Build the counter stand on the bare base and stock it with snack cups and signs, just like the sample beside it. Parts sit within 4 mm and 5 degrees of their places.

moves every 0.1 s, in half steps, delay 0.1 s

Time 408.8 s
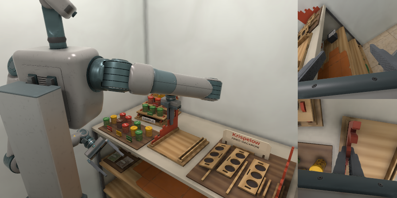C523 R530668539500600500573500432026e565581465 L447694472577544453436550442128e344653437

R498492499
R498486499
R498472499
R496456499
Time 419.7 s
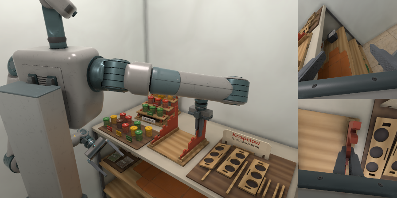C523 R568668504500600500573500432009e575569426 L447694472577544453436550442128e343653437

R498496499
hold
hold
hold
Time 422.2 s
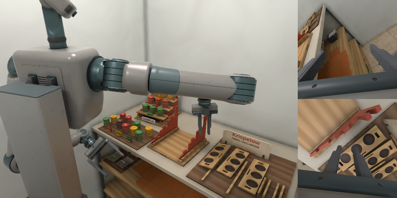C523 R574659489508599492599493510034e575563414 L447694472577544453436550442128e343653437

R519540445483414501500
R518538449483420501500
R514538456485430502500
R509536465487444500500
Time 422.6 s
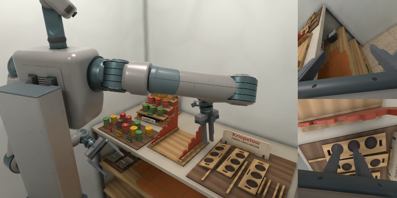C523 R578667480513598488582496558034e575563411 L447694472577544453436550442128e343653437

R506532475492462500500
R502524486496478501500
R500514494
hold
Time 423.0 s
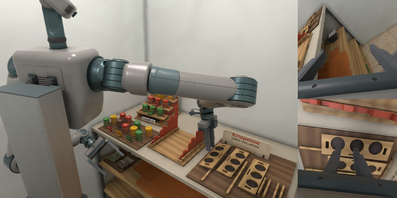C523 R579672476515598486567500574034e575564411 L447694472577544453436550442128e343653437

hold
hold
R499510497501500498500
R501526496
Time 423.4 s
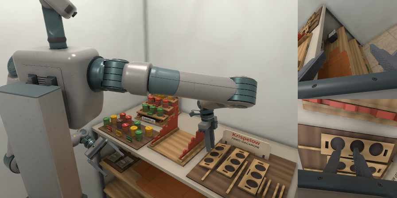C523 R579673476515598486566500575034e575565411 L447694472577544453436550442128e343653437

R504546493499500497500
R507556492
R507552492
R506538494
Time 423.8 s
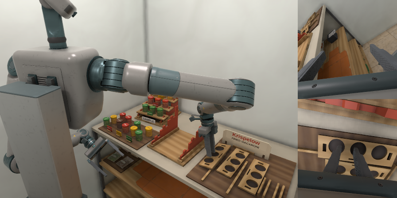C523 R581682474516598485566500575034e575568414 L447694472577544453436550442128e343653437

R501520496
hold
hold
hold
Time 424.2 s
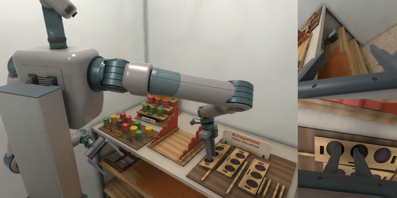C523 R581685474516598486566500575034e575569415 L447694472577544453436550442128e343653437

R498498499500500500474
hold
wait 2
R498494499
R498480499
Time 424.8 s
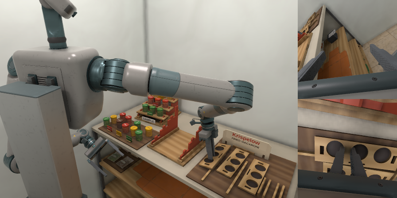C523 R581685474516598486566500575017e575569415 L447694472577544453436550442128e343653437

R496460499
R490426499501502498500
R480396502503508499500
R458382508504520499500
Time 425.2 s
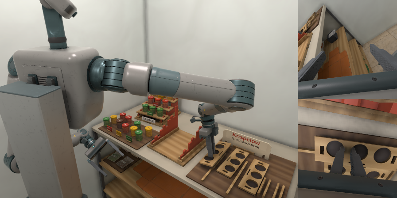C523 R581678474516598486567500574017e575565411 L447694472577544453436550442128e343653437

R433386515506532500500
R403406529511548499500
R386426544513564498500e506490527
R379440561517576499500
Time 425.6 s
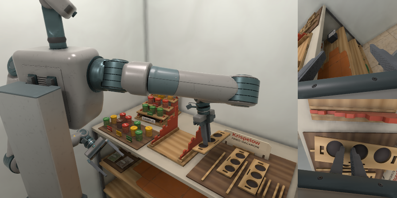C523 R569659478514598488581496559017e575562409 L447694472577544453436550442128e343653437

R385444575516582501500
R398444586516586503500
R417442598516588503500
R438442613514588502500
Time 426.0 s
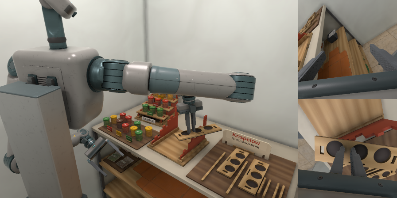C523 R550650491509599492599492513017e576563423 L447694472577544453436550442128e343653437

R458442623513586504500
R477444629511582504500
R493450630511578505500
R506470617509566505500e487502584
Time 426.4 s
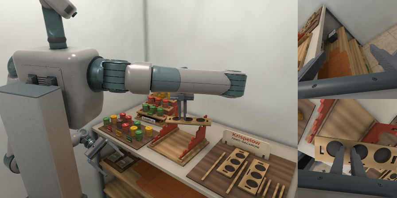C523 R544640512503600496592495462017e575564440 L447694472577544453436550442128e343653437

R514498598507554504500e487506569
R514534571506538502500
R511562547504526499500
R505568525
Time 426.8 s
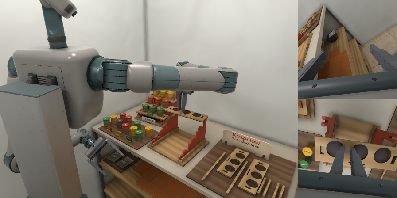C523 R546641529499600499576500435017e573567450 L447694472577544453436550442128e343653437

R501556509
R500532500
R499514497500500500500
hold
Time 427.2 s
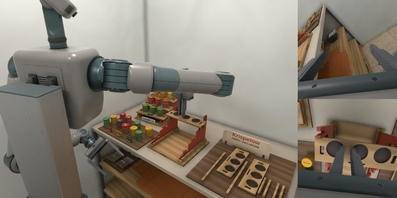C523 R547650531500600500573500432017e572570451 L447694472577544453436550442128e343653437

hold
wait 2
R496500499
R498502499
R498506499
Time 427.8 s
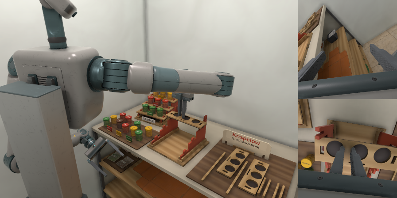C523 R547651531500600500573500432017e572571452 L447694472577544453436550442128e343653437

R498508499
R497510497
R497510497
R496510499
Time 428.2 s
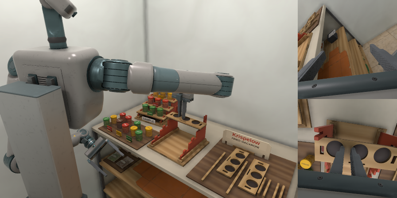C523 R547653531499600499573500432017e572571452 L447694472577544453436550442128e343653437

R498510499
R498510499
R498510499
R496510499
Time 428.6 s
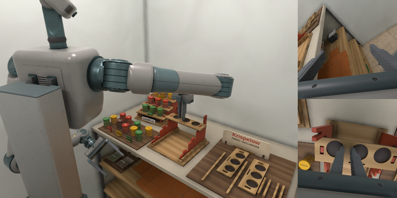C523 R547655531499600499573500432017e572572452 L447694472577544453436550442128e343653437

R496510499
hold
hold
R497500497500500500516
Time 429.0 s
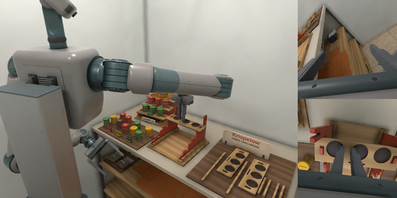C523 R547657531500600499573500432017e571573452 L447694472577544453436550442128e343653437

R497498497
R499494497
R496488499
R496472499
R497456497500502500500
